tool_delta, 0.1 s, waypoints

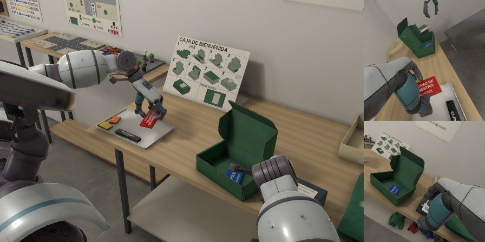R 248 732 806, 1 97 25, 53 -21 82, 49, tips 21 23 153, 29 93 155, 5 93 155. L -138 791 1316, -1 100 0, -91 -1 41, 30, tips 24 -23 136, 24 -91 136, 9 -56 80. Base. Camera 898, -1 52 85, 100 1 0

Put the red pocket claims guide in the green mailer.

R500500500500501501499t500500500i500499499m500500500 L512474497500500502484t500490497i501509497m500500500 B500500500
